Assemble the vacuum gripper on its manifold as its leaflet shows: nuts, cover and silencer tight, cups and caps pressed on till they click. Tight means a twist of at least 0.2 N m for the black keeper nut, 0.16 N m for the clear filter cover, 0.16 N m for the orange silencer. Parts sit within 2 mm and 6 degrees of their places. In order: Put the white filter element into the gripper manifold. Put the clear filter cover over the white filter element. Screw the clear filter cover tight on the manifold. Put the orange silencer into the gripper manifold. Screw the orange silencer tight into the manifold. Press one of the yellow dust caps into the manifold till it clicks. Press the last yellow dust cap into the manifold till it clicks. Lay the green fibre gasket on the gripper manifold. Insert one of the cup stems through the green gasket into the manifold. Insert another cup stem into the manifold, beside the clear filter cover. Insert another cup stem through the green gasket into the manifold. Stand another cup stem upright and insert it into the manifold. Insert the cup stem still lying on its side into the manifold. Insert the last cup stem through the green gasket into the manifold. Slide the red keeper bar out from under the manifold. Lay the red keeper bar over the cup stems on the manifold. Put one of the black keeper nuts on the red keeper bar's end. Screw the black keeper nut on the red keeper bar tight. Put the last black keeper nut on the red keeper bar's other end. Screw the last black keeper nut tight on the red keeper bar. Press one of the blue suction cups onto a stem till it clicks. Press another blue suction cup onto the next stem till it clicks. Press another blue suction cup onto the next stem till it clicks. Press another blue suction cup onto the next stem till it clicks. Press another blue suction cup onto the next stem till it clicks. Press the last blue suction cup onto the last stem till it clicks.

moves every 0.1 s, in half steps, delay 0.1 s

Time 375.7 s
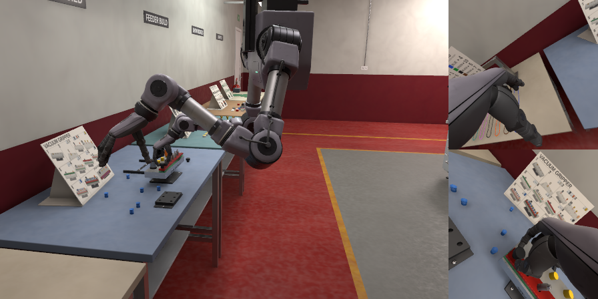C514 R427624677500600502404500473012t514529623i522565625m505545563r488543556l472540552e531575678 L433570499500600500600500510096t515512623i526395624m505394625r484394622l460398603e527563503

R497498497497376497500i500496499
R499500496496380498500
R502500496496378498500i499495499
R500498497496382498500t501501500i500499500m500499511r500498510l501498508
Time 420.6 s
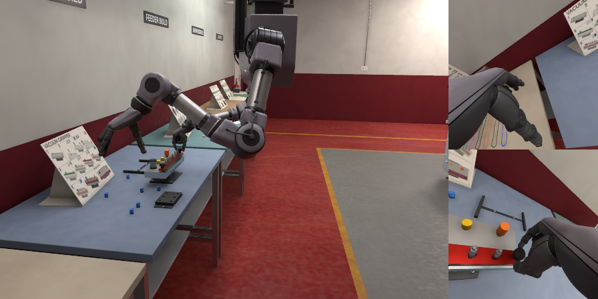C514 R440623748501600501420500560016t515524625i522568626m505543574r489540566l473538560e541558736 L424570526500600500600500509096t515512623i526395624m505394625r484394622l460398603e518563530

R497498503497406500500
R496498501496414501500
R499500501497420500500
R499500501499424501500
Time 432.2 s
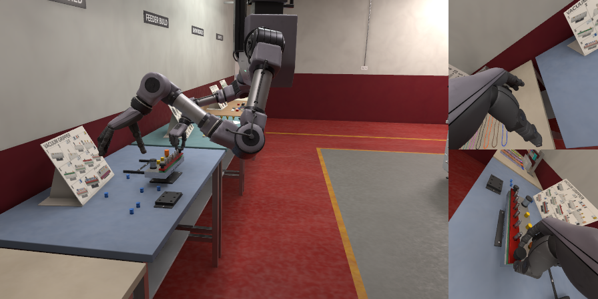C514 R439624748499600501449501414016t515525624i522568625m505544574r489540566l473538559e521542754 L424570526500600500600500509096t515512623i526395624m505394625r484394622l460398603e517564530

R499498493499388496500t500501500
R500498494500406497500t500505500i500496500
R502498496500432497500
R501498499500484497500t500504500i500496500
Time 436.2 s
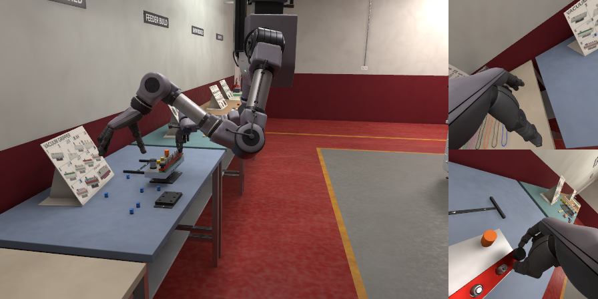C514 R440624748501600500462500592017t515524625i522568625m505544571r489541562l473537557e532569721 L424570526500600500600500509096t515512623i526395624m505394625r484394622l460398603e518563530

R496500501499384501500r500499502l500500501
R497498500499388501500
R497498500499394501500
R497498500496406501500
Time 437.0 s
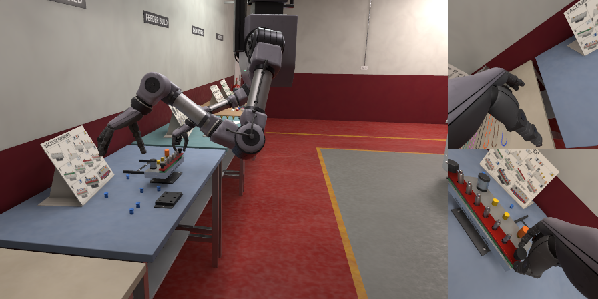C514 R439624748500600501404501473017t515525625i522568625m505544574r489540566l473537559e536542754 L424570526500600500600500509096t515512623i526395624m505394625r484394622l460398603e517563530

R496498498497416500500
R497496497497412500500
R497496494497402500500
R497498494499390499500
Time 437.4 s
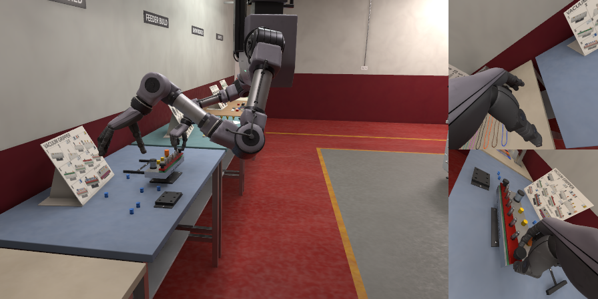C514 R439624748500600501434501425017t515525625i522568625m505544574r489540566l473537559e525540756 L424570526500600500600500509096t515512623i526395624m505394625r484394622l460398603e517564530

R497498494497384497500
R499498493497388497500t500503500i500499500
R500498494500406497500t500506500i500496500
R502498496500432497500
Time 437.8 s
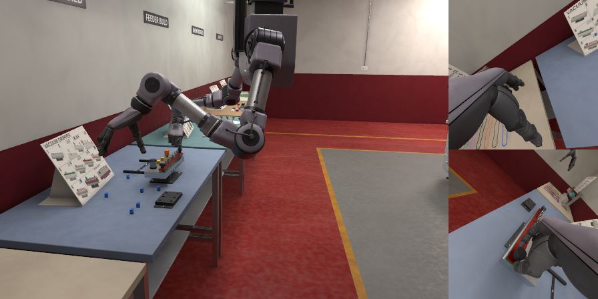C514 R439624747499600500505500400016t515525625i522568625m505544574r489540566l473537559e506551745 L424570526500600500600500509096t515512623i526395624m505394625r484394622l460398603e517564530

R501498499500484497500i500496500
R501498499500534497500t500506498i500497499
R501500501500576497500t501514496i499490497m500500497r500500498l500500498
R500500503499600499500t503521493i499483494r500500497
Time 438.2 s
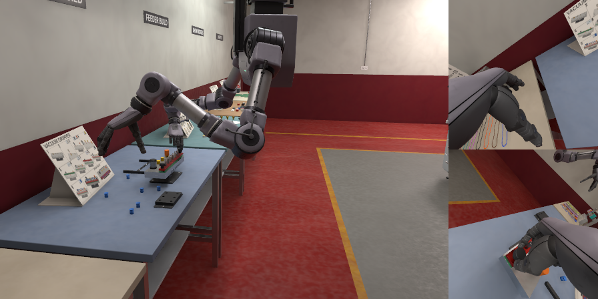C514 R439624747499600500522500402012t514528625i522565626m505544574r489540566l473537559e501552741 L423570526500600500600500509096t515512623i526395624m505394625r484394622l460398603e517563530

R500500503500612500500t504521493i499483493m500500497l500500497
R501498501499612501500i499482493m500500497r500500497
R501498501499604501500t505521494i498481493m500500497r500500497l500500498
R503500503499594501500t506521493m500500497l500500498
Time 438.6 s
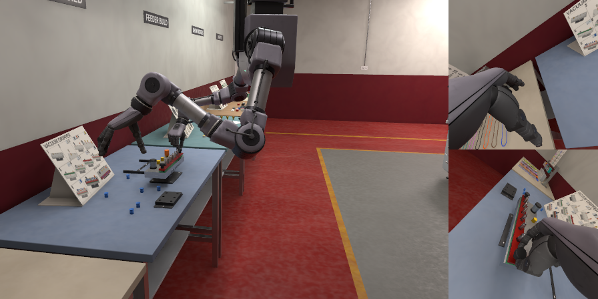C514 R439624747501600501459501409008t513530624i522563625m505544571r489540563l473537557e520543753 L424570526500600500600500509096t515512623i526395624m505394625r484394622l460398603e518563530

R501500501500586503500m500500497r500500497l500500498
R501500501500584503500
R503498500500582503500t505518494i498482493m500500497r500501497l500501498
R501498499500580503500
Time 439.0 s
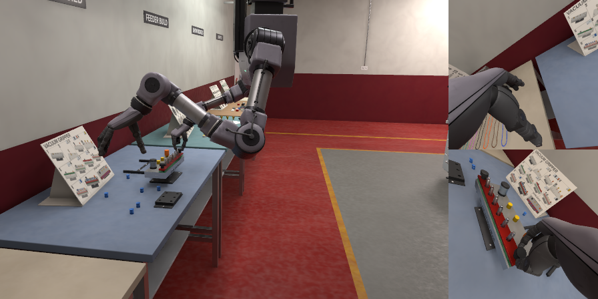C514 R439624748501600500409501459008t513531624i522564625m505544567r489540559l473537554e533540756 L424570526500600500600500509096t515512623i526395624m505394625r484394622l460398603e518563530

R501500499501586501500t505517495i498483494m500500497r500501498l500501498
R503500500501590501500
R503500500501602501500
R503500500501610501500t506516495i499484494m500501499r500501499l500501499
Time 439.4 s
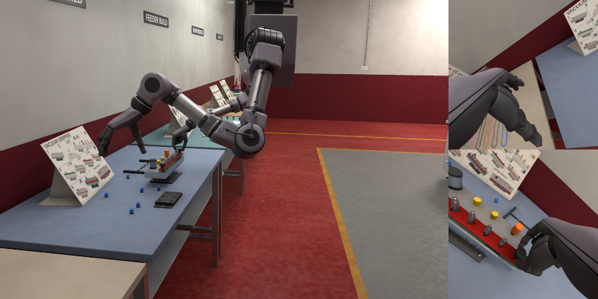C514 R440624748501600499402501517008t513531624i522564625m505544563r488541557l473539552e541550746 L424570526500600500600500509096t515512623i526395624m505394625r484394622l460398603e518563530

R503500500503612500500
R501500499501614499500i499484495r500502499l500501499
R501500499501616499500l500501500
R501500499501618499500t504518495i499483494
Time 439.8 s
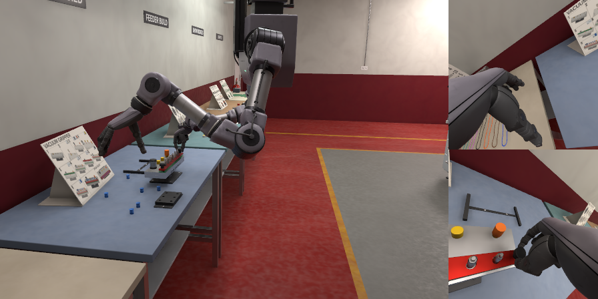C514 R440624748500600499441501581009t515530624i522564625m505545562r488542556l472540551e537566727 L424570526500600500600500509096t515512623i526395624m505394625r484394622l460398603e518563530

R500500497501616499500
R500500497503612497500t503513496i499488496
R500498497502594496500t501505499i499496499
R501498499500574497500t501500500i500501500
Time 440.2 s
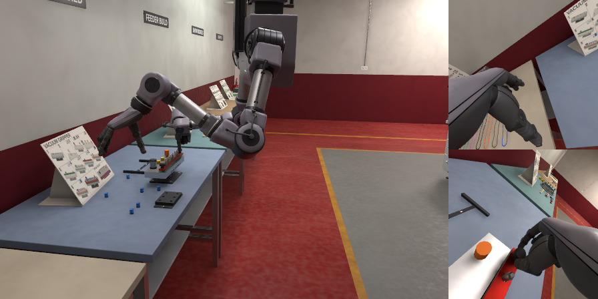C514 R440624747499600499517501599010t515530625i522563625m505545562r488543555l472540551e518573713 L424570526500600500600500509096t515512623i526395624m505394625r484394622l460398603e518564530

R501498499500542497500i500501500
R501500499t501500500i500501500
R500500500501504499500t501500499i500501500
Rt500498499i500503500
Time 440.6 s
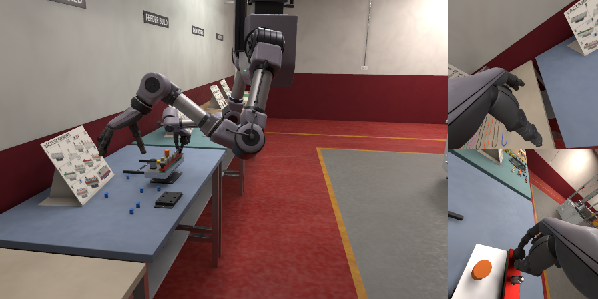C514 R441624747500600500549500587012t515528625i522565625m505545562r488543555l472540551e509572710 L424570526500600500600500509096t515512623i526395624m505394625r484394622l460398603e518563530

hold
R500500500500496500500t501498500i500501500
R500500500500474500500t501499500
R501500501500450500500t500499500m500499504r500498504l500499503
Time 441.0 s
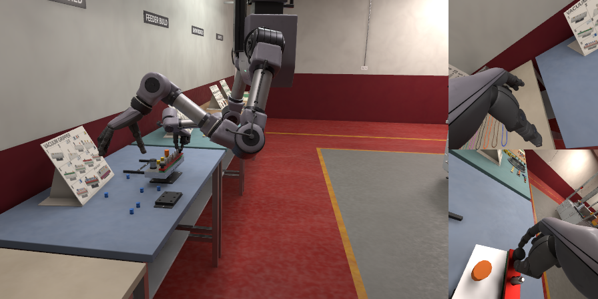C514 R440624747500600500549500587016t515526624i522568625m505545562r488543555l472540551e509572710 L424570526500600500600500509096t515512623i526395624m505394625r484394622l460398603e518563530

R503502503500422500500m500499506r500499505l500499504
R501500504500400500500m500500507r500499505l500499504
R500500503500388500500i500501500m500500506r500499506l500499504
R498498504499386501500m500500506l500499504
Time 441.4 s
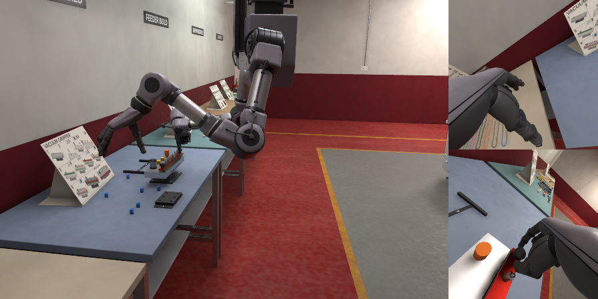C514 R441624747501600500501500600016t515525624i522567625m505544568r488542560l473539555e522572714 L423570526500600500600500509096t515512623i526395624m505394625r484394622l460398603e518563530

R497498503499386501500r500499504l500499504
R497498503499386501500r500499502
R497500500499388501500
R496498501497388503500
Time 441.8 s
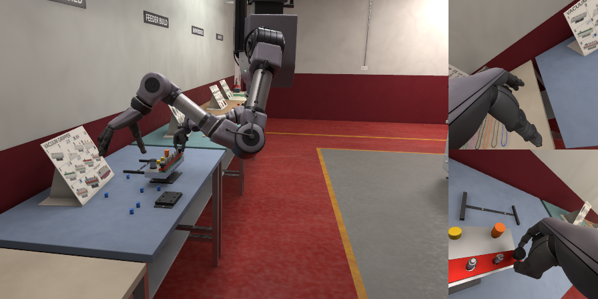C514 R440624748501600501429500570016t515525624i522568625m505544574r489541565l473538559e539563730 L424570526500600500600500509096t515512623i526395624m505394625r484394622l460398603e518563530

R496498501497394503500
R497498503499404501500
R497498500497412500500
R497498500497418500500
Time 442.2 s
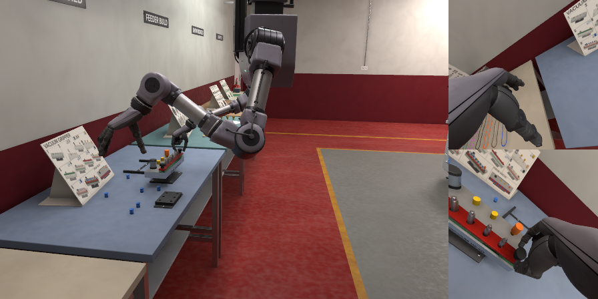C514 R440624748500600501401500510016t515525624i522568625m505544574r489540566l473538560e540548748 L424570526500600500600500509096t515512623i526395624m505394625r484394622l460398603e518563530

R497498500497422500500
R497498500499422499500
R497498500499416499500
R496496498497410500500
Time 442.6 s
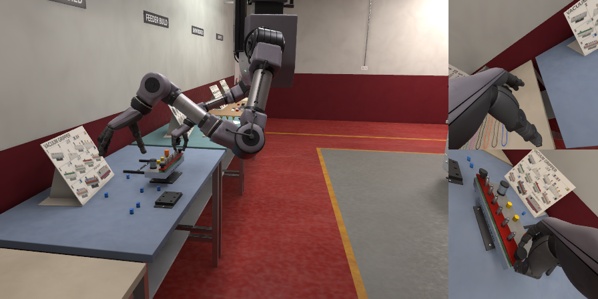C514 R439624748500600501414501448016t515525624i522568625m505544574r489540566l473538560e531539756 L424570526500600500600500509096t515512623i526395624m505394625r484394622l460398603e517563530

R497496494496404498500
R499498493497392497500
R499498493499388499500
R499498496499388499500i500499500
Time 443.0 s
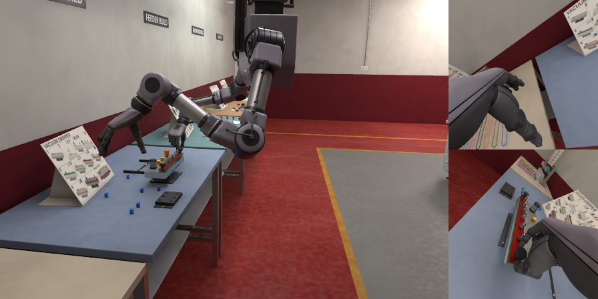C514 R439624747499600501466501406016t515525624i522568625m505544574r489540566l473538560e516546751 L424570526500600500600500509096t515512623i526395624m505394625r484394622l460398603e517564530

R499498496500406497500t500504500i500496500
R500496494499434496500
R501498499502482496500i499496500
R500500500500534497500t500502500i500499500
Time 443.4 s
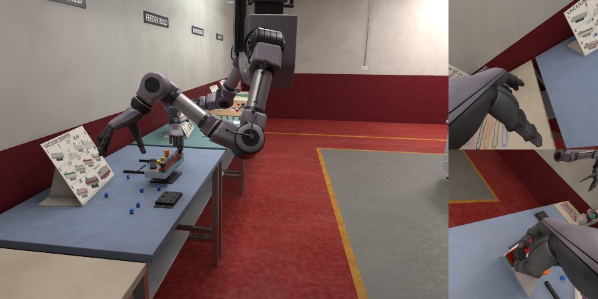C514 R439624746499600500531500405013t515526624i522565625m505544574r489540566l473538560e499553740 L423570526500600500600500509096t515512623i526395624m505394625r484394622l460398603e517564530

R501500501500576497500t501510498i499492498m500500498r500500499l500500498
R501500504499602499500t502517495i499485494m500500497r500500497
R501500504500612500500t503520494i499482493m500500497l500500497
R503498503499614501500t503521493i498481492m500500497r500500497
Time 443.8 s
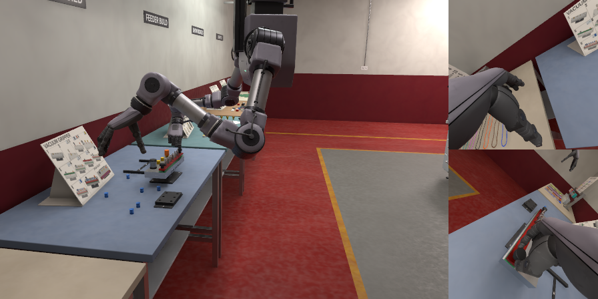C514 R439624747500600501488501401010t514529624i522563625m505544572r489540564l473538558e510549747 L423570526500600500600500509096t515512623i526395624m505394625r484394622l460398603e518563530

R503498503499602501500t504519494m500500497r500500497l500500498
R503498503499596501500t505519494m500500497l500500498
R503500503500588503500i498480493m500500497r500500497l500500498
R503498503500584503500
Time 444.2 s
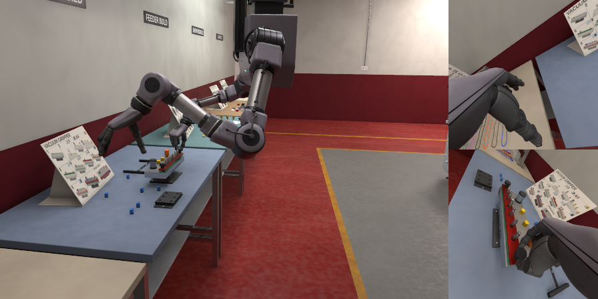C514 R439624747501600500425501434008t512530623i522563625m505544568r489540561l473538556e527540756 L424570526500600500600500509096t515512623i526395624m505394625r484394622l460398603e518563530

R501498501500580503500m500500497r500501497l500501498
R503498500500582503500
R503498500501586501500t506517495i499481493m500500497r500501498l500501498
R503500500500592500500t506516495i499483493m500501498r500501499l500501498
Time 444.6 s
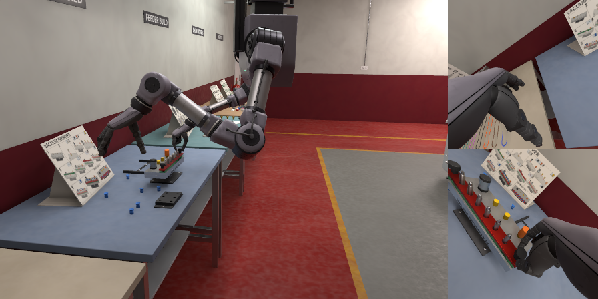C514 R439624748500600500401500486009t513530624i522563625m505544565r488541557l473539553e538544752 L424570526500600500600500509096t515512623i526395624m505394625r484394622l460398603e518563530

R503500500500602500500t506514496i499483494m500501498r500501499
R503500500503608500500t505513496i499484494r500501499
R504500499503614500500t504514496r500501499l500501499
R504500499503614500500i499483494
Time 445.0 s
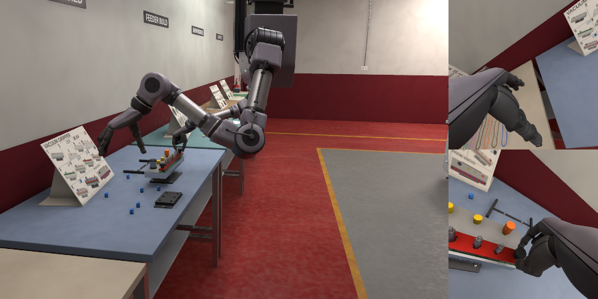C514 R440624748500600499415501553010t514530624i522564625m505545563r488542556l472540551e541558736 L424570526500600500600500509096t515512623i526395624m505394625r484394622l460398603e518563530

R503500497501614499500
R503500497501616499500
R503500497501614499500
R502500496500614497500t503512497i499487496
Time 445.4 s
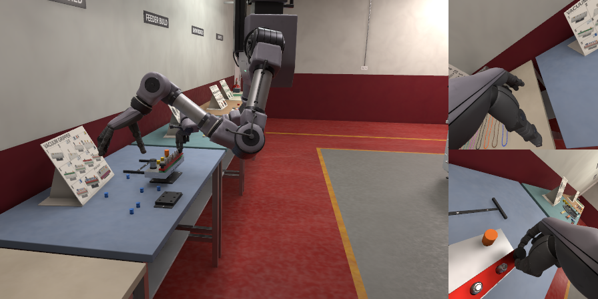C514 R440624747499600499478501598010t515530624i522563625m505545563r488543556l472540551e529571718 L423570526500600500600500509096t515512623i526395624m505394625r484394622l460398603e518563530

R502498496500596497500t501504499i500496499
R502498496502570496500t499500500i500501500
R501498499502540496500t500499500i500501500
R501500499500516497500i500501500
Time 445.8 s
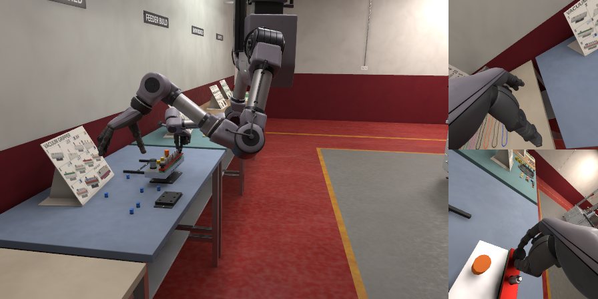C514 R440624747499600500539501592011t515529624i522564625m505545563r488543556l472540551e511572711 L423570526500600500600500509096t515512623i526395624m505394625r484394622l460398603e518564530

Ri500501500
Rt500498500i500502500
R500500500500496500500i500502500
R499500501500476500500
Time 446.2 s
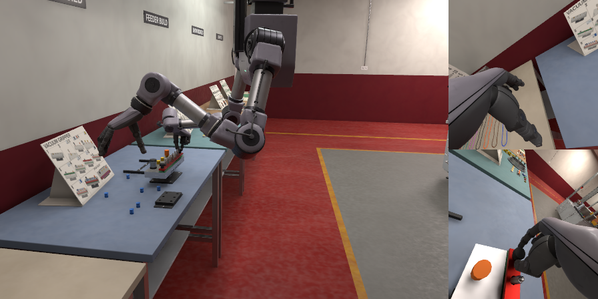C514 R441624747500600500550500587013t514527624i522566626m505545563r488543556l472540551e509572710 L424570526500600500600500509096t515512623i526395624m505394625r484394622l460398603e518563530

R498500504500450500500m500499504r500499504l500499503
R498500504500420500500t501499500m500499506r500499505l501497505
R500500506500398500500r500499506l501498506
R500500506500388500500m500500506r500499505l500499505
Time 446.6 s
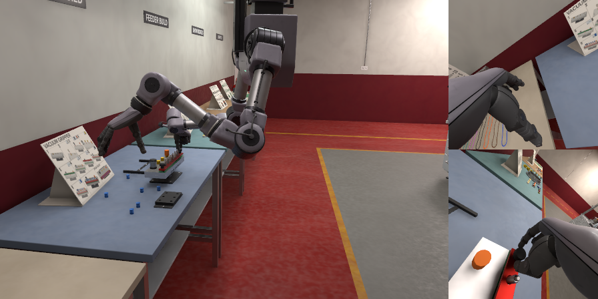C514 R440624747501600500520500598015t514526624i522568626m505544566r488542559l473539553e516573712 L423570526500600500600500509096t515512623i526395624m505394625r484394622l460398603e518563530

R498498504500386503500m500500506r500499505l500500504
R496498501499384501500r500499504
R499498501499386501500
R496498501497388503500
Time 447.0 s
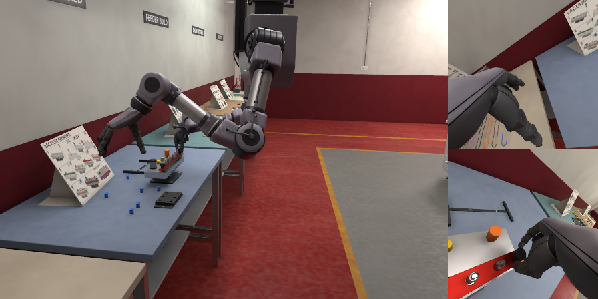C514 R440624748501600501443500582016t515525624i522568626m505544573r489541565l473538559e535567725 L424570526500600500600500509096t515512623i526395624m505394625r484394622l460398603e518563530

R497498500497388503500
R497498500497394503500
R497498500499402501500
R496498501499412501500
